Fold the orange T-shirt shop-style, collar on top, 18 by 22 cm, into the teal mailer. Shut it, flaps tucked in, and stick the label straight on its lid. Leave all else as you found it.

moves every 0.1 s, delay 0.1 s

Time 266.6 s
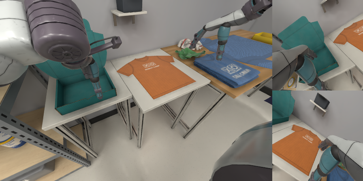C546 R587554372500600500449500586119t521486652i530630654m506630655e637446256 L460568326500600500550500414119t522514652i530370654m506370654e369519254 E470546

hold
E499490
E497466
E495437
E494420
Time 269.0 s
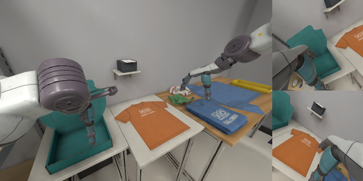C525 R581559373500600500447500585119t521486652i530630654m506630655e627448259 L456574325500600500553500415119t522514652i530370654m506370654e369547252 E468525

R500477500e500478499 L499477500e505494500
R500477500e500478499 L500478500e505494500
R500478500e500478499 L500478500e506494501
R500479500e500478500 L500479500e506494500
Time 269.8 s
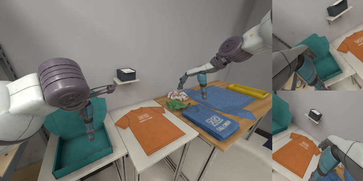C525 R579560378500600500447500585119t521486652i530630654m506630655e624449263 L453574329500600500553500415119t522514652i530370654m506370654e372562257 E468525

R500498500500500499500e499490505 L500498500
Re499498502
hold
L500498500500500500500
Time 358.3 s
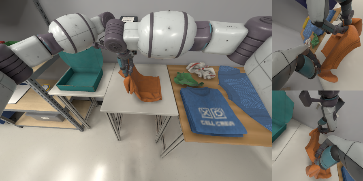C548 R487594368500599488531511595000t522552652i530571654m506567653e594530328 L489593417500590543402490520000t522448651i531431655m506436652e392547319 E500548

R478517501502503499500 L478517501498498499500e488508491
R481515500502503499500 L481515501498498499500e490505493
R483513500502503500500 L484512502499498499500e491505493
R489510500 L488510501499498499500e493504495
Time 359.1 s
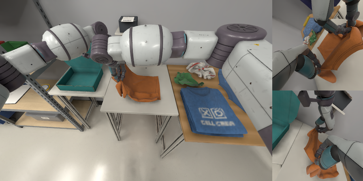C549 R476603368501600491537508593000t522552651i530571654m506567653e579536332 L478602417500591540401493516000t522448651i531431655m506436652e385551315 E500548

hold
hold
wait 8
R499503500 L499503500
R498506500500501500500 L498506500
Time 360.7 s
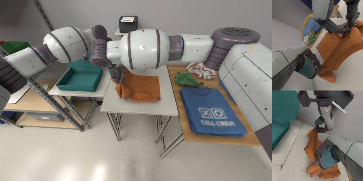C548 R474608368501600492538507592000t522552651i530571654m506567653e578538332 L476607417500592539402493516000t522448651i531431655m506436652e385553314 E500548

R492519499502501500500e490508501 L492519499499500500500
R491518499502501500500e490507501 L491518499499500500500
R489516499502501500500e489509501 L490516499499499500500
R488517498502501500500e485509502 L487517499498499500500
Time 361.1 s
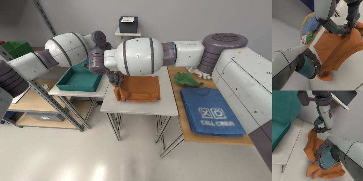C548 R471616368500600495540505592000t522552651i530571654m506567653e574543333 L473615417500593538401494516000t522448651i531431655m506436652e384557313 E500548

R485515499502501500500 L485514500
R483515499502501500500 L483515500499499499500
R482514499503501500500 L483515499499498499500
R484515498 L484515499499498499500e494504495
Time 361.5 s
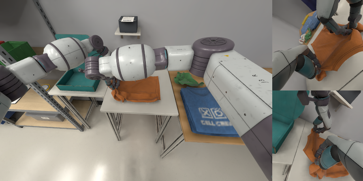C549 R464622368501600497541502591000t522552651i530571654m506567653e567546333 L467621417500593536401495514000t522448651i531431655m506436652e382560311 E500548

R488515498502500500500 L487514500499499500500
R492515500 L491514500499499500500
R496517500 L497517500498499500500
R499518500e498508499 L500518500498500500500
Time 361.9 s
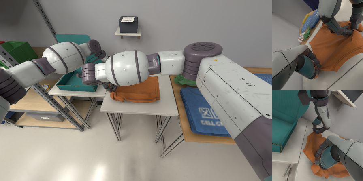C548 R460628367501600500542500591000t522552651i530571654m506567653e561550333 L462627417500594534401495513000t522448651i531431655m506436652e381563309 E500548

R502518500e500507499 L501519500498500500500
R502517500e501508499 L501518501
R502514500e501508499 L502514500499500500500
R501510500t503522491e501505499 L502510500499500500500
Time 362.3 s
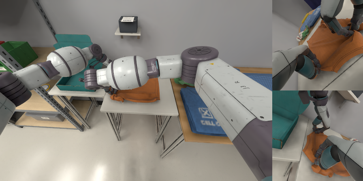C548 R460635367501600500542500591000t522552651i530571654m506567653e560554333 L462635417500595532401496513000t522448651i531431655m506436652e383566310 E500548

Rt502516494i499487495m500497499 L500504500499500500500t501485494i499514495m500502499
Rt500503499i500494499m500501501 L500502500t500497499i499505498m500497501
Rt500494501i500499500m500504501 Lt499506502i499499500m499493503
Rt500493501i500499500m500504501 Lt499507502i499498500
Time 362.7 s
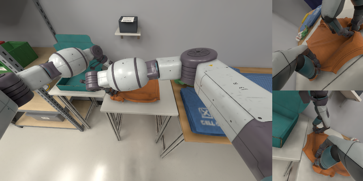C548 R460637367501600500542500591000t522551652i530571655m506567653e560555333 L463636417500595531401496513000t522449652i530430655m506435653e384567310 E500548

Rt500494501i500501500m500504501 Lt500508501
Rt500495501i500502500m500503501 Lt500504500m500498500
Ri500503500m500503500 Lt500504500i500497500m500497500
Rm500502500 Lt500502500
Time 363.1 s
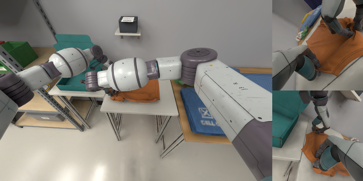C548 R460637367501600500542500591008t522543653i530572654m506572655e560555333 L463637417500595531401496513007t521456653i530429655m506429655e384567310 E500548

Lm500498500
Rt500499500i500502500m500502500 Lt500501500m500499500
Rt500497500i500503500m500503500 L500499500t500503500i500497500m500497500
hold
R500499500
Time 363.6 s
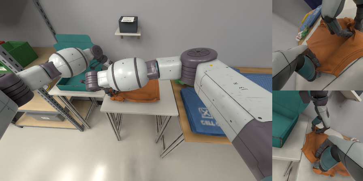C548 R460637367501600500542500591014t521541653i530575654m506575654e560555333 L463636417500595531401496513014t521459653i530425655m505425655e384567310 E500548

Ri500501500m500501500 Lm500499500
Rt500497500i500503500m500503500 Lt500503500i500497500m500497500
L500499500
hold
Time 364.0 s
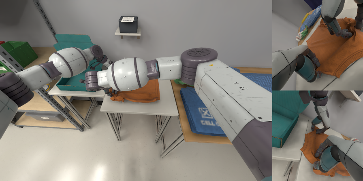C548 R460637367501600500542500591019t521538653i530578654m506578654e560555333 L463636417500595531401496513019t521462653i530422655m505422655e384567310 E500548

R500499500m500501500 Lm500499500
R501495500500499500500t500497500i500503500m500503500 L501496500500499500500t501503500i500497500m500497500
R502489500500497500500t500498500i500501500m500501500 L501490500501498500500t501501500i500499500m500498500
R503481500500494500500t500495500i500504500m500504500 L502481500502497499500t500504500i500496500m500496500
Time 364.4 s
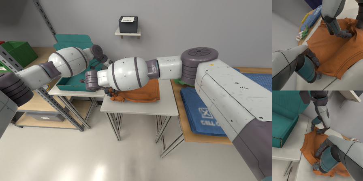C549 R461636367501600500541500591024t521536653i530580654m506580654e561555333 L463635417500595531401496512024t521464653i530420655m505420655e384567310 E500548

R503476499500492500500t500499500i500501500m500501500e513482501 L503476499502496498500t500501500i500499500m500499500e490488497
R503471500500490500500t500496500i500504500m500505500e516479501 L505471499502496498500t500504500i500496500m500496500
R504469500500490500500t500499500i500501500m500501500e516477501 L504469499503495498500t500501500i500499500m500499500
R504470500500490500500t500496500i500504500m500504500e517479500 L504470499503495498500t500505500i500496500m500496500
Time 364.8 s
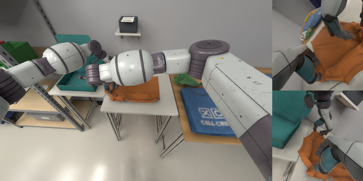C548 R462626367501600500529500596031t521532653i530583654m506584654e566549333 L464625417500594534400498506030t521467653i530417655m505416655e380562309 E500548

R504474500500491501500t500499500i500501500m500501500e516482499 L504474500502495498500t500501500i500499500m500499500
R503479501500493501500t500496500i500504500m500504500 L503479501502497498500t500504500i500496500m500496500
R502487500499495500500t500495500i500505500m500505500 L502487500501498499500t500505500i500495500m500495500
R501494500 L501494500
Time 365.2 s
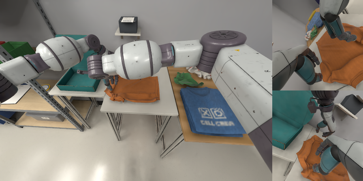C548 R463616367500600500518500598037t521529653i530587654m506587654e572541333 L465615417500593537400500500037t521470653i530413655m505413655e377558308 E500548

hold
hold
hold
R505499499 L500499499500499499500
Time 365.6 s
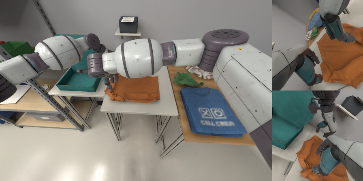C549 R463615367500600500517500599044t521526653i530590655m505591654e573540333 L466614417500593537400500500044t521474653i530410655m505409655e377557308 E500548

R511499499500499500500 L499499499500498499500
R521499498 L498498498500496499500
R529500497500499500500e529496495 L498498496499495498500
R537499496500498500500e537495492 L498498495499494497500
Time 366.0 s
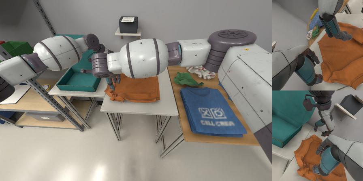C549 R469615367501600500516500599044t521526653i530590655m505591654e577540332 L465613416500593537400501496044t521474653i530410655m505409655e376557307 E500548

R542499496500498500500e543495489 L498498495499493497500
R546498495500498500500e548495485 L499497494499493497500
R549499494499497500500e550496482 L499499493498493497500
R548499495499497500500e549496480 L499499492498493497500
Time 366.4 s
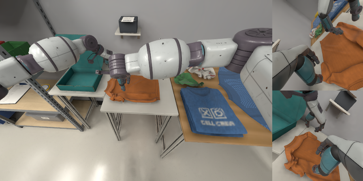C548 R487614365500600501513499599044t521526653i530590655m505591654e594538328 L465612413500594535401505486044t521474653i530410655m505409655e372557304 E500548

R546500495499498500500e546497479 L500500490497492498500
R540499495500498500500e539496480 L501499487497492498500
R536500495500498500500e536497480 L500501484497491497500
R531501495500498500500 L500500481496491497500
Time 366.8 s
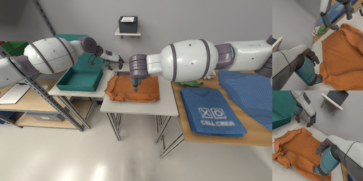C549 R505613362500600500509500600044t521526653i530590655m505591654e613536319 L464612409499595531404508474044t521474653i530410655m505409655e368555301 E500548

R528501495499498500500 L501499479495490497500
R527504495499498500500 L501500477495490497500
R527505495500498499500i500499500m500499500e526498482 L501501475495490497500
R527506495500498499500 L501500474495489497500
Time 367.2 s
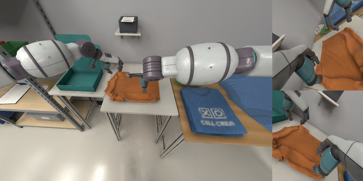C548 R517614360500600500506500600044t521526653i530590655m505591654e626537311 L465612399499597525409510460044t521474653i530410655m505409655e364554297 E500548

R525506494500498500500t501501500 L501500474495489497500e488494488
R525508494500498500500 L501500474495489497500
R524508495500498500500 L502500474495489497500
R522508496500498500500m500499500 L501499474495489498500
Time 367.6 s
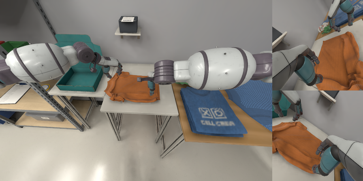C548 R527617358501600500503499600043t521526653i530589654m506590654e635537304 L465612388500598518417510445044t521474653i530410655m505409655e358552291 E500548

R519507496500498500500t500501500i500499500e516500484 L501500475495489498500
R516506496500498500500t500504500i500498500 L501500477496489498500
R513504497t500501500i500499500 L502501478496490498500
R509505497 L502501479496489499500
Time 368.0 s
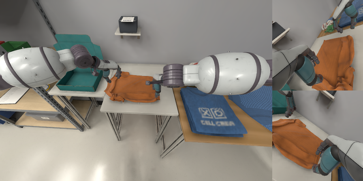C548 R535620356500600501500499600039t522529653i530588654m506589654e642538297 L466612378500599512427509432044t521474653i530410655m505409655e355552286 E500548

R506503499 L503502479497489499500e497499495
L504503479497488499500
R501500500 L505505478497488500500
L506507478496487500500
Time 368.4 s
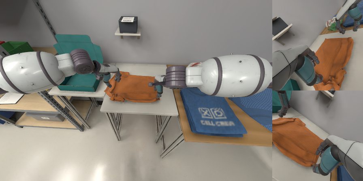C548 R537621356500600500500500600040t522528653i530588654m506589654e645539294 L467613369500600508440506420044t521474653i530410655m505409655e353553284 E500548

L506508479497487500500
L506507480497488499500
L506507481497489499500
L505507484497490500500
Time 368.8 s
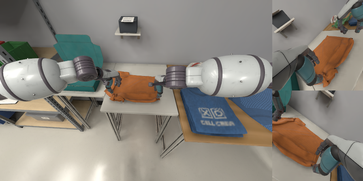C549 R537621356500600500500500600040t522528653i530588654m506589654e645539294 L469616360501600503455503411044t521474653i530410655m505409655e353556283 E500548

L505506487498492501500
L504505491499494500500
L502503494499496500500
L500501497
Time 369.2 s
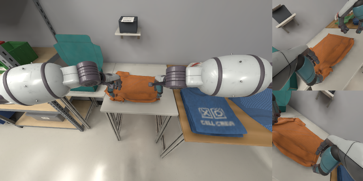C549 R537621356500600500500500600040t522528653i530588654m506589654e645539294 L471618355501600501465501406044t521474653i530410655m505409655e354559284 E500548

L500500499e501496502
hold
hold
R500501499501499500500 L500501499501500500500
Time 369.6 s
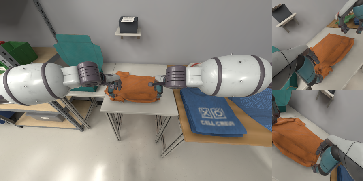C548 R537621356500600500500500600040t522528653i530588654m506589654e645539294 L471619355500600500466500406044t521474653i530410655m505409655e354558285 E500548

R499502498503499500500 L500502498503499499500
R499503497505500500500 L499504497505498499500
R499504496508501500500 L499505497508498498500
R498506494510500500500m500499500 L499506496510497498500
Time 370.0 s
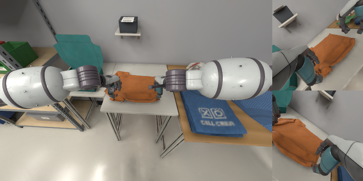C548 R537622355500600505499495600040t522528653i530588654m506589654e645540294 L471620354501600505468505405044t521474653i530410655m505409655e354560283 E500548

R497507493512500500500 L498507495512497497500
R497508493514500500500e500514499 L499508494514496497500
R497509492515500500500 L498510494515496497500
R497510491516500500500 L499511493515496497500
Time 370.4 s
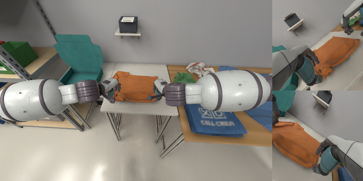C548 R536624353500597523500477597040t522528653i530588654m506588654e646545293 L470622353505597523474523406044t521474653i530410655m505409655e351565277 E500548

R497511492516500500500 L499511493516496496500t500499500i500501500m500501500e497520483
R497511492516500500500t500501500i500499500 L499512494516495496500e499521485
R497511492516500500500 L499512494515496496500
R496512492515500500500 L499513494514496497500
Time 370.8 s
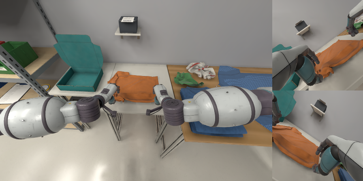C548 R535628351500590544500456590039t522528653i530588654m506588654e645554292 L470626351508590544481544412043t521474653i530410655m505410655e350573271 E500548

R497512493514500500500 L499512495514496498500
R498511495512500500500e493518502 L500511496512497498500
R498510496510500500500 L500510496510497498500
R498509497507500500500 L500510497507498498500
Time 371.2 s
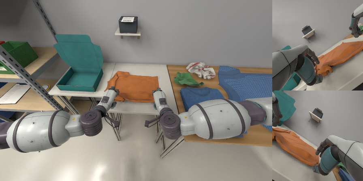C548 R533631349500580560500440580038t522529653i530587654m506588654e643564292 L470630350509580559487560421042t521473653i530411655m505410655e351582266 E500548

R499508498504500499500 L500509499504499499500
R500507501 L500507501
R500507503501500500500 L500507503501500500500
R500506505 L501507506
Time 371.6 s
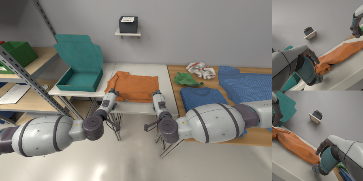C548 R533635349500577564499436577038t522529653i530587654m506588654e641568292 L470633350509577563489564424042t521473653i530411655m505410655e352586264 E500548

R500505506 L501506508e504501506
R500505508 L501504509
R500504509e498497504 L501503509
R500503510 L501503510
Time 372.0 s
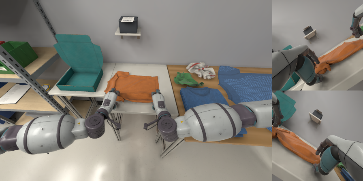C548 R533636351500576565500435576036t522531653i530587654m506588654e640569293 L470635353509576564489564424041t521472653i530411655m505410655e353587266 E500548

R500502511t499496500 L501502511t500502501
R500502512 L502502513t500503501
R500502513t499495501 L502502513t500504501
R500502513 L501502513
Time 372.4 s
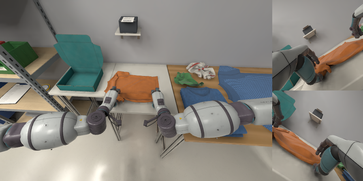C548 R533636356500576564500436576036t521531652i530587654m506588654e640567294 L471635358509577564489564424040t521471653i530411655m505410655e354587267 E500548

R500502512t500495501e498497504 L501502512t500505501
R500502510e498497504 L501502510t500506501
R500502507t500494501 L501502507
R500502505 Lt500506500
